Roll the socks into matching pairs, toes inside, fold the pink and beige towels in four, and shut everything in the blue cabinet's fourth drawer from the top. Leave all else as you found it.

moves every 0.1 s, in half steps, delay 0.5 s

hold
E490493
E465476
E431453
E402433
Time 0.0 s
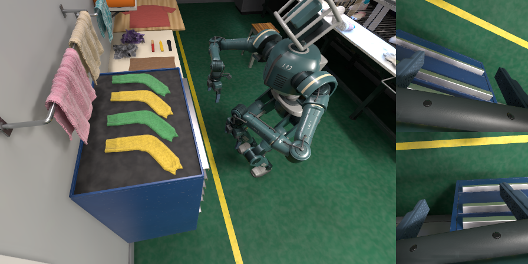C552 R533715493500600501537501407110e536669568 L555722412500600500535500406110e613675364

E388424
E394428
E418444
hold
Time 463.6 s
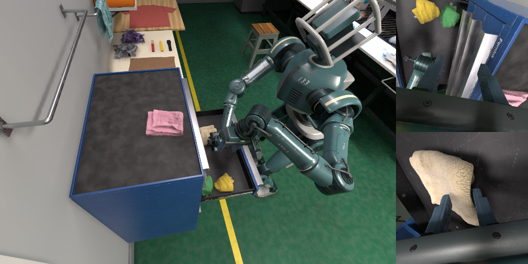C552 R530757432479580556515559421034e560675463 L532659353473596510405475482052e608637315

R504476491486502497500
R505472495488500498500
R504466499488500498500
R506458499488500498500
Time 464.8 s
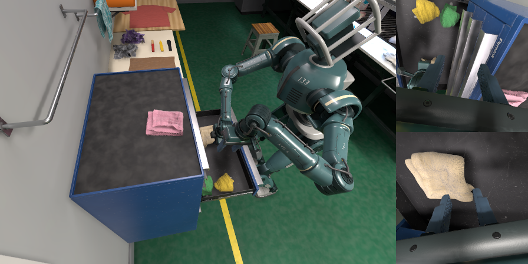C552 R534739424483593532517534408034e549662477 L532659353473596510405475482052e608637315

R499444547483498503500
R501448549483500503500
R500452553484500501500
R500458555485498501500
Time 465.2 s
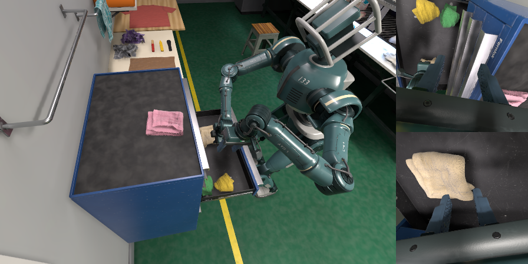C552 R534739425484594531517533407034e549661478 L532659353473596510405475482052e608637315

R501468557485498503500e506472587
R501476559485498503500
R502478562485496501500
R504480566487494502500
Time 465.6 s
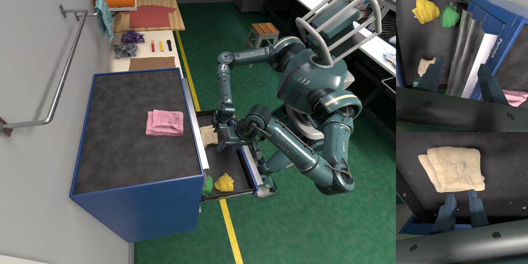C552 R534727435482597518517521404020e544654495 L532659353473596510405475482052e608637315

R503480568487492504500
R505482570487492504500
R504482574487494504500
R506484576487494504500
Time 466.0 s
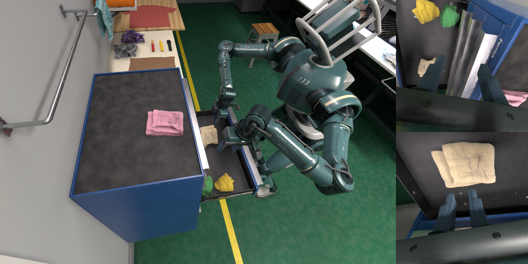C552 R535720448480598506519510402020e546649515 L532659353473596510405475482052e608637315

R505486578487494504500
R506488583487494504500
R508490587487492504500
R509492589487492502500
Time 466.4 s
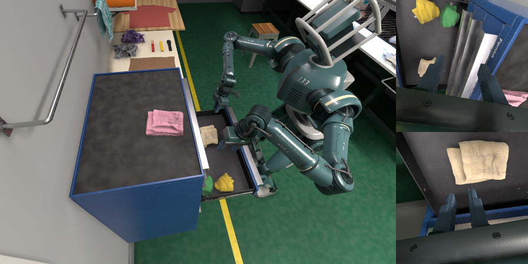C552 R536716463477597495524501403020e554647537 L532659353473596510405475482052e608637315

R509494591485494501500
R508496587487494504500
R506498554493496503500
R503500517
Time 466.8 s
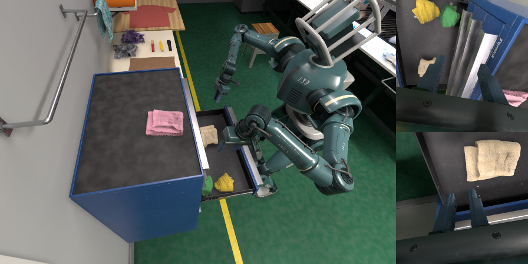C552 R537712481475595484529491405020e571644557 L532659353473596510405475482052e608637315

hold
hold
L504534521504502499497
L508568544509502498500
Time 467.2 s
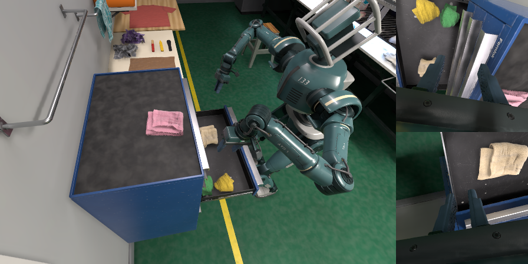C552 R538711498474593474534483407020e596642571 L532659353473596510405475482052e608637315

L509580551511502496497
L507576550511502496500
L507578550511502496497
L507576550513502496500
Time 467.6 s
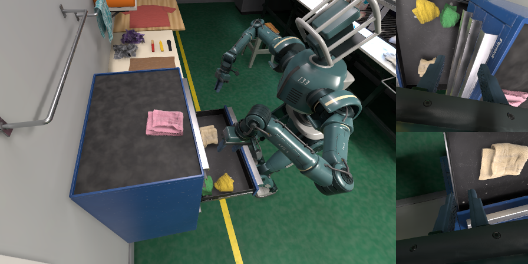C552 R538711500474593473534483408020e599641572 L532660354473596510405475482051e608637315

L507572550513502496497e497524504
L505572550511502496500
L503572549511502496497
L501570549511502496500
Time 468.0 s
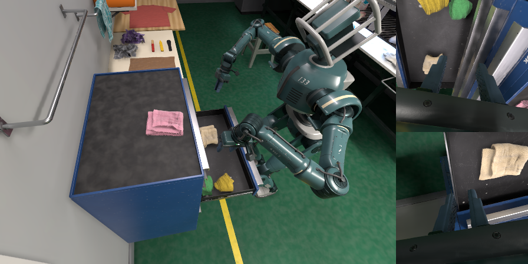C552 R538711500474593473534483408020e599641572 L534677365476595518404479482043e608644315

L499568549511502498497
L497568548511502498500
L496568550512502500497
L496568550512500500500
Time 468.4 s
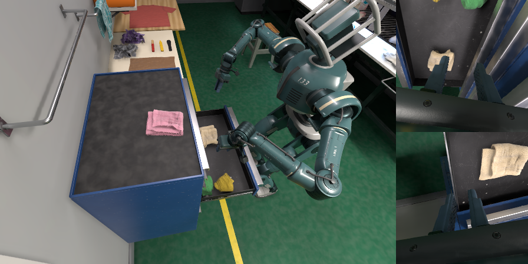C552 R538711500474593473534483408020e599642572 L536693376479594527403483482037e607650316

L496570550510500500500
L496566552510502500500
L494566552513502498500
L494564550513500498500
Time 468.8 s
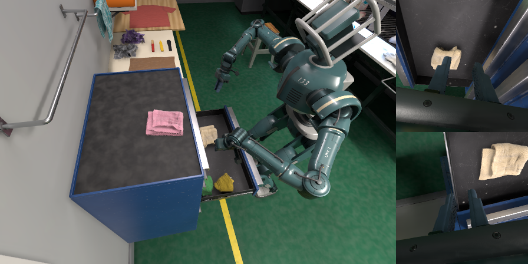C552 R538711500474593473534483408020e599642572 L535708387481592535402487482031e604658320

L495562548510500500500
L496558544510500500500e490530529
L494556540512500500500
L495552538510502500500
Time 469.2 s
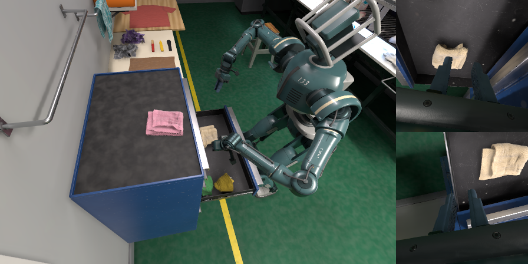C552 R538711500474593473534483408020e599642572 L535723399482589543402489482031e601667325

L495548534508502500500
L494546529506500499500
L495544526
L496540522
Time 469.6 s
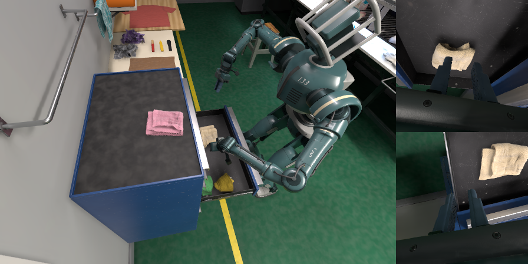C552 R538711500474593473534483408020e599642572 L534737409483585550402491482031e599675331

L495536517
L497532516
L498520510
hold
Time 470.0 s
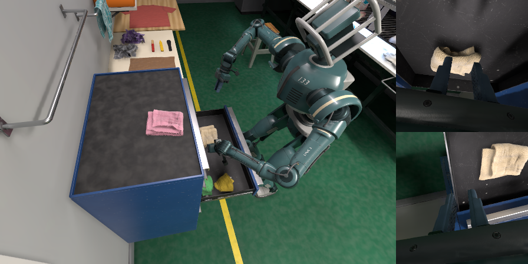C552 R538711500474593473534483408020e598641572 L533748416484582556402493482031e597682338

L500500500
hold
L500498502500500500497
L497494514498500498496
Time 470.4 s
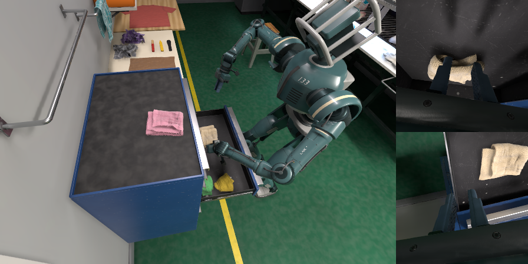C552 R538711500474593473534483408020e598641572 L532755420484582556402493482031e596686344

L494488529497500493500
L494488533497500493497
L494492531499500494500
L494496529499500494500
L494496529497500493500
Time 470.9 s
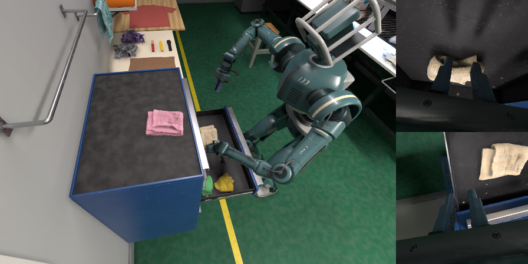C552 R538711500474593473534483408020e598641572 L532755420484582555402493482028e596686344

L494502529
L493508527
L495512526
L495512524e490502520
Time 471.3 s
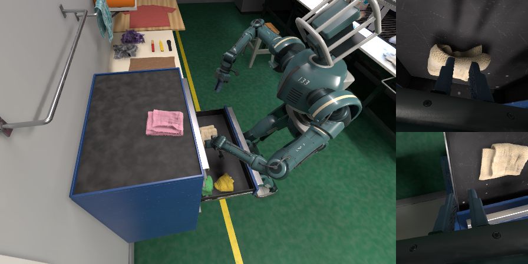C552 R538711500474593473534483408020e598641572 L531753428488583554402498482024e592686349

L497514518e493500517
L497514516
L498516512
L498514510500500500497
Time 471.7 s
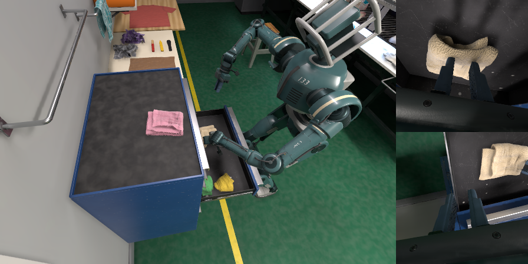C552 R538711500474593473534483408020e598641572 L529754434490584553402500482024e588686355

L498514510
L497514514
L497514514
L497512514
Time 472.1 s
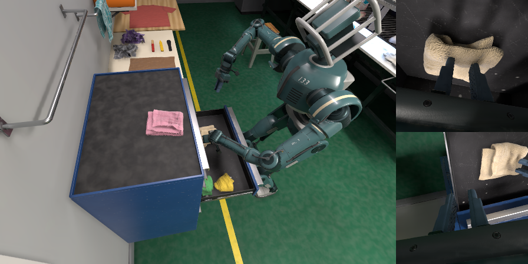C552 R538711500474593473534483408020e598641572 L529757438490584553402500482024e587687359

L497510516
L497508516
L499506518
L498504522
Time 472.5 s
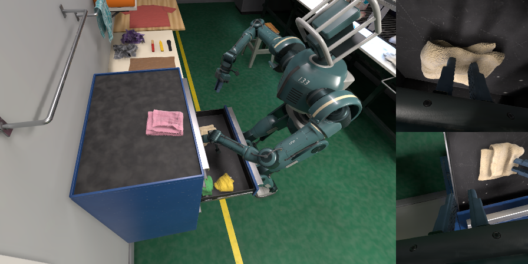C552 R538711500474593473534483408020e598641572 L528760440490584553402500483021e586688363

L498504522
L495504524
L496504522
L496502522
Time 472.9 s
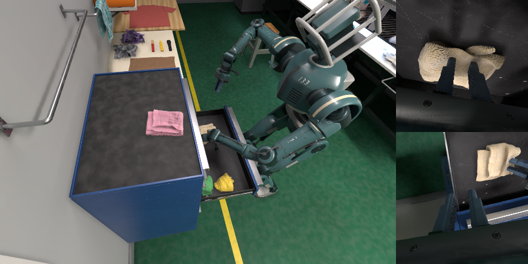C552 R538711500474593473534483408020e598641572 L527761443490584553402499482021e586689367

L497504516
L498502510
L501496506
L500490502
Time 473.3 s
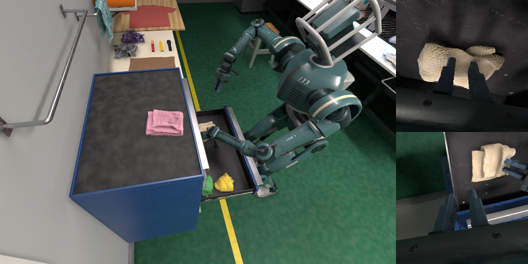C552 R539711500474593473534483408020e598641572 L526762448490584553402499482021e584689371

L500478500
L500470498500500500529
L501468496
L502470490498498502500
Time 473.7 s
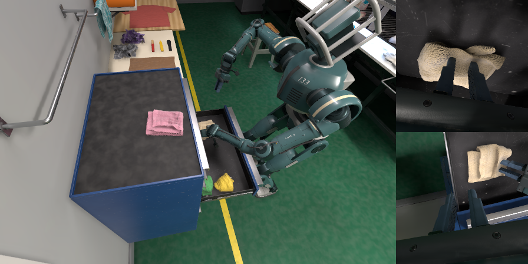C552 R538711500474593473534483408020e598641572 L526761451490584553402499482021e584689374

L504470478
L506472467495500503500e498482457
L507474452495502503500e502480447
L511472443495502503500
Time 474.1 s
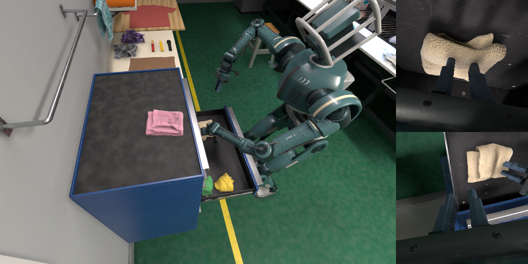C552 R538711500474593473534483408020e598641572 L526756451490584553402499482027e583688372

L515472434496500501500
L515474434498500502500
L508486459498500502500
L503496486
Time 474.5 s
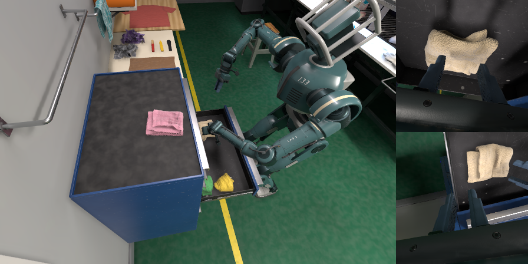C552 R538711500474593473534483408020e598641572 L527750446488585551402497482050e583685365

hold
hold
R494504491502486500520 L500500500500500500497
R489510482506474501500 L500500500500500500496
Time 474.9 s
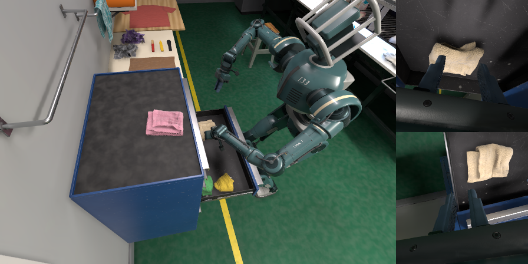C552 R538711500474593473534483408020e599641572 L530744432486586548402495482050e586681351

R488512477507470503500 L498502500500500500497
R488514477507468503500
R488518477506468501500e462500486 L500502502500500500497
R488520477506468501500 L498502500
